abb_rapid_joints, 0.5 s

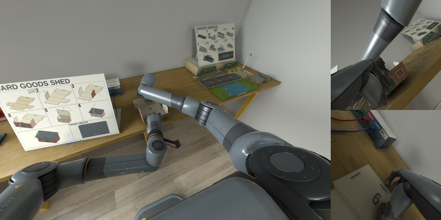R joints 57 29 -52 66 35 -62 30, 752 -128 2, 2 -17 -98, 97 24 -2, 28, tips 17 16 108, 27 76 109, 6 44 75, -13 40 67. L joints 54 25 -91 109 -28 -85 101, 494 -122 49, 64 -14 -75, -73 16 -66, 0, tips 24 -44 81, 24 -49 124, 6 -44 75, -13 -40 67. Torso joints 564. Base. Head -21 46. Camera 125 -29 520, 65 -25 -72, -36 -93 0
T_ROB_R: MoveAbsJ [57.0,28.9,-52.1,66.4,35.1,-61.8,29.8], vmax, fine, tool0;
T_ROB_R: g_MoveTo 27.8;
T_ROB_R: Set_thumb [17.3,15.8,107.6];
T_ROB_R: Set_index [26.7,76.3,108.8];
T_ROB_R: Set_middle [5.6,43.9,74.7];
T_ROB_R: Set_ring [-13.1,40.2,66.5];
T_ROB_L: MoveAbsJ [53.7,25.3,-91.4,109.1,-28.2,-85.0,100.9], vmax, fine, tool0;
T_ROB_L: g_MoveTo 0.0;
T_ROB_L: Set_thumb [23.8,-44.3,80.6];
T_ROB_L: Set_index [23.6,-49.0,124.5];
T_ROB_L: Set_middle [5.6,-43.9,74.6];
T_ROB_L: Set_ring [-13.1,-40.4,66.7];
Set_torso [563.9];
Set_base [0.0,0.0,0.0];
Set_head [-21.1,46.0];

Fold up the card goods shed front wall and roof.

T_ROB_R: MoveAbsJ [56.9,28.7,-52.3,66.1,35.2,-61.7,29.6], vmax, fine, tool0;
T_ROB_R: g_MoveTo 27.3;
T_ROB_R: Set_thumb [17.4,15.2,108.0];
T_ROB_R: Set_index [26.9,74.6,108.5];
T_ROB_R: Set_middle [5.6,43.9,74.8];
T_ROB_R: Set_ring [-13.1,40.3,66.4];
T_ROB_L: MoveAbsJ [51.4,17.5,-97.3,93.8,-42.8,-93.1,110.6], vmax, fine, tool0;
T_ROB_L: Set_thumb [23.8,-43.8,79.9];
T_ROB_L: Set_index [23.6,-47.4,124.3];
T_ROB_L: Set_middle [5.6,-43.7,74.6];
T_ROB_L: Set_ring [-13.1,-40.1,66.8];
Set_head [-20.9,46.0];
